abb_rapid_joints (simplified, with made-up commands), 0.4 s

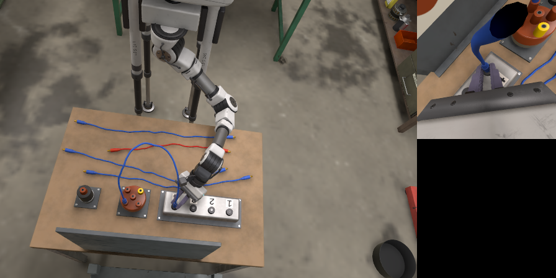R joints -77 52 72 107 108 74 -158, 786 112 87, 53 -44 -72, -64 -77 0, 16. Torso joints 649. Base. Camera 1092 66 1256, -45 11 -88, -7 98 16
MoveAbsJ [-77.1,51.9,71.7,107.4,108.0,74.3,-157.7], v10, fine, tool0;
g_MoveTo 16.1;
Set_torso [648.9];
Set_base [0.0,0.0,0.0];

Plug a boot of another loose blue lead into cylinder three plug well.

MoveAbsJ [-77.6,52.2,71.3,108.2,107.4,75.0,-157.9], v10, fine, tool0;
g_MoveTo 28.7;
